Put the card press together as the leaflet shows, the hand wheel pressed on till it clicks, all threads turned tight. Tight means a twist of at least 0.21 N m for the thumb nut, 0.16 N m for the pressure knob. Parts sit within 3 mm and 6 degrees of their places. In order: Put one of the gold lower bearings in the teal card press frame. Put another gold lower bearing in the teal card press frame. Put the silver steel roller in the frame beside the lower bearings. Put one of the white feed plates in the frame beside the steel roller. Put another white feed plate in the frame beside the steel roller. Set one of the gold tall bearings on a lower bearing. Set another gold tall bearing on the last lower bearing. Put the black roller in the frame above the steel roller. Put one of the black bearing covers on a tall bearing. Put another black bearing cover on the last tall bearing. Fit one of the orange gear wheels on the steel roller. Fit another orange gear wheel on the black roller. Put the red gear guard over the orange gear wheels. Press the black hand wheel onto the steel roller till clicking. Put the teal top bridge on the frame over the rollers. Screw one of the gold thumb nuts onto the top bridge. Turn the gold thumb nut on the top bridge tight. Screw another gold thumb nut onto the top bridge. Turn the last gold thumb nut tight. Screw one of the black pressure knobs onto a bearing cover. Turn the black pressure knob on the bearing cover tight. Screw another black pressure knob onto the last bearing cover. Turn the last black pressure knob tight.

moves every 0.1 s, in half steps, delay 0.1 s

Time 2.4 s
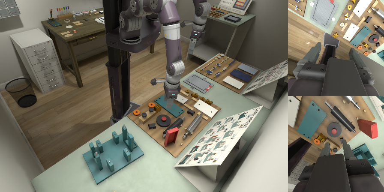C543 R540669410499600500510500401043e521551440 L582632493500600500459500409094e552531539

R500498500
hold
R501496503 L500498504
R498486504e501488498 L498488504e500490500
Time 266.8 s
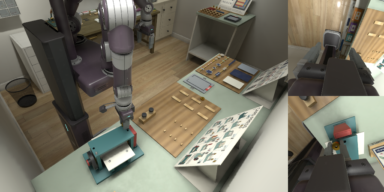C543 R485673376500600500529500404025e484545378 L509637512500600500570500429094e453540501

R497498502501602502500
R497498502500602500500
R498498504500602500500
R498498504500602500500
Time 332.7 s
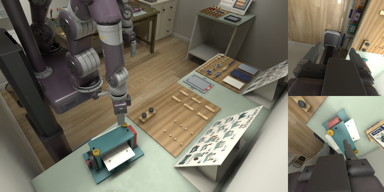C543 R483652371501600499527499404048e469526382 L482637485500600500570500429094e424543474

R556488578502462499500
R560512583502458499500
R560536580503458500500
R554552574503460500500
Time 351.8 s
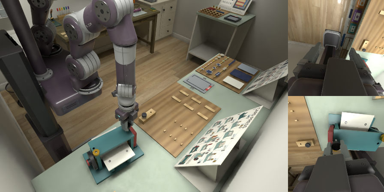C543 R488667369499600499422499437028e481540375 L482637485500600500570500429094e423544474

R504500502505598496500
R504500502505600496500
R504500502502600496500
R506500501502600496500
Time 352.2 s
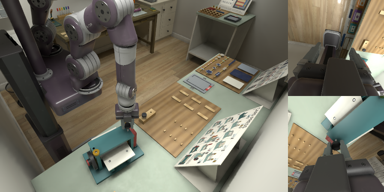C543 R488667369499600499400499510028e481540374 L482637485500600500570500429094e423544474

R506500501502600496500
R506500501502600496500
R506500501502600496500
R507500500502600496500
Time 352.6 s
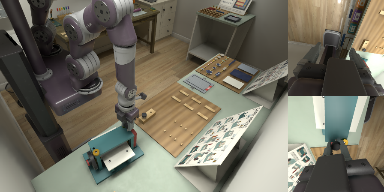C543 R488667370499600500436499577028e481540374 L482636485500600500570500429094e423544474

R507500500500598497500
R506500498502600499500
R506500498503600498500
R506500498502600496500
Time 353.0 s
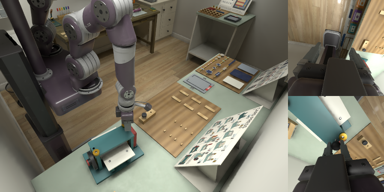C543 R488667370499600500509500600028e481540375 L482637485500600500570500429094e423544474

R506500498502576496511
R506500498500534497500
R501500502502484499500
R498498501500436500500
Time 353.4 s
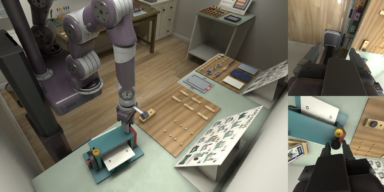C543 R489667369500600500537500593039e481540375 L482637485500600500570500429094e423544474

R497498502499406498500
R497498502499398498500
R497498502497396500500
R497500502497400500500
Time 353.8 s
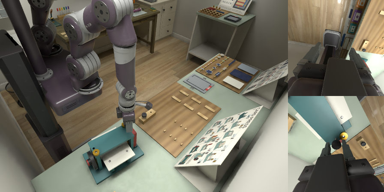C543 R489667369501600500454501589039e480540375 L482637485500600500570500429094e423544474

R497500502498400501500
R497498502500400500500
R496498501499400498500
R496498501497400500500
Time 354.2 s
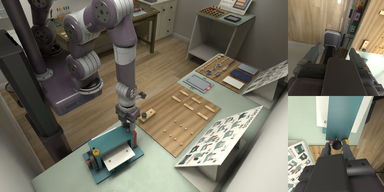C543 R489667369501600500405501530039e480540375 L482637485500600500570500429094e423544474

R496498501497400500500
R497500502500400500500
R497500502500402500500
R496498501497400500500
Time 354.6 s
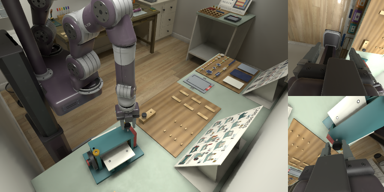C543 R489667370501600501407501463039e480540374 L482637485500600500570500429094e423544474

R496498501497400500500
R496498501500400500500
R496500501500398500500
R496500501497402500500
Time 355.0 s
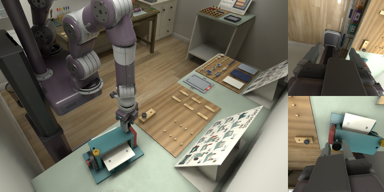C543 R489667370501600501470501405039e480540375 L482637485500600500570500429094e423544474

R497498500497402500500
R497498500499400498500
R496500501499400498500
R496498501497400500500e504502499
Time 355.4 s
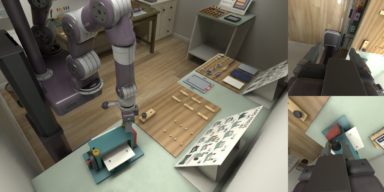C543 R489667370501600500537500407039e478540376 L482637485500600500570500429094e423544474

R496498501498400501500 Le500502500
R497500500500400500500
R497500500499400498500
R496496501499400498500
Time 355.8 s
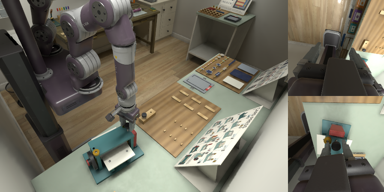C543 R489667370501600500595499470039e478541376 L482637485500600500570500429094e423545474

R496498501500402500500e486504508 Le500498500
R497498500500400500500
R498498501499424498500
R498498501499464498500
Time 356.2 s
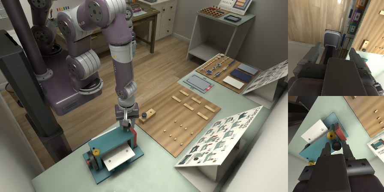C543 R489667370501600500595499530039e475541378 L482636485500600500570500429094e423544474

R500498500500492500500
hold
hold
R497498500500500500461
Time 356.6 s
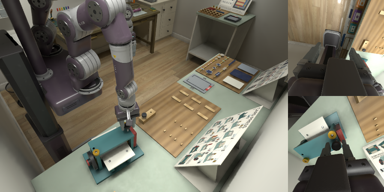C543 R489667370500600500594500534039e475541378 L482637485500600500570500429094e423544474

R497498500500508500500
R496498501500546500500
R496498501500588500500
R496500501500606500500
